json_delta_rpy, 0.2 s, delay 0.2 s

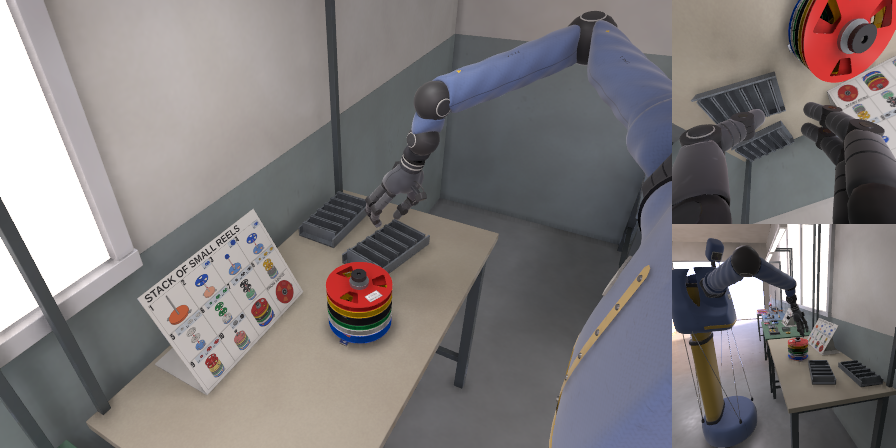R 697 -389 271, 34 1 -94, 50 85 19, 49, tips 0 -37 176, 15 35 178, -15 35 178. Base. Camera 208 611 1040, 45 -68 -58, -85 -52 -4

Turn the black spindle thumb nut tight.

{"done": true}
